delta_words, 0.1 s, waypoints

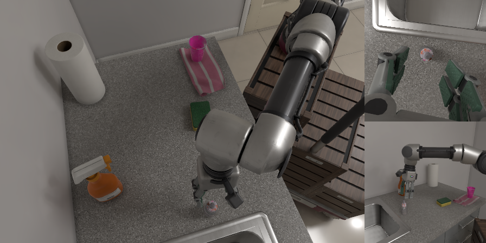R 68 663 151, 2 98 -17, -99 0 -11, 63. Camera 802, -1 88 47, 100 1 0

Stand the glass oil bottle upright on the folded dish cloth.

R left 1 down 45 near 7 tipaway 0
